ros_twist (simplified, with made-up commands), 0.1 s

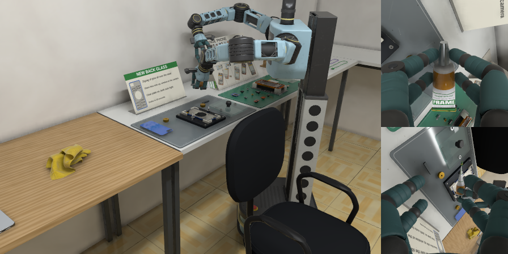R 445 -130 215, -31 57 -76, -33 69 65, 48, tips 19 -32 131, 19 32 131, -19 32 131, -19 -32 131. L 465 45 126, 29 -56 -78, 24 -74 63, 10, tips 19 12 130, 19 -14 130, -19 -22 130, -19 21 130. Base. Camera 301 1733 685, 11 -90 -43, -99 -12 0

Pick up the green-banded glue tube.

right_twist: {linear: {x: -0.036, y: 0.070, z: -0.082}, angular: {x: 0.14, y: 0.06, z: 0.08}}
right_gripper: {position: 0.036}
right_thumb: {thumb_x: 0.000, thumb_y: 0.000, thumb_z: 0.000}
right_index: {index_x: 0.000, index_y: 0.000, index_z: 0.000}
right_middle: {middle_x: 0.000, middle_y: 0.000, middle_z: 0.000}
right_ring: {ring_x: 0.000, ring_y: 0.000, ring_z: 0.000}
left_twist: {linear: {x: -0.015, y: -0.123, z: 0.017}, angular: {x: -0.22, y: 0.04, z: 0.26}}
left_gripper: {position: 0.000}
left_thumb: {thumb_x: 0.000, thumb_y: 0.000, thumb_z: 0.000}
left_index: {index_x: 0.000, index_y: 0.000, index_z: 0.000}
left_middle: {middle_x: 0.000, middle_y: 0.000, middle_z: 0.000}
left_ring: {ring_x: 0.000, ring_y: 0.000, ring_z: 0.000}
cmd_vel: {linear: {x: 0.000, y: 0.000}, angular: {z: 0.00}}
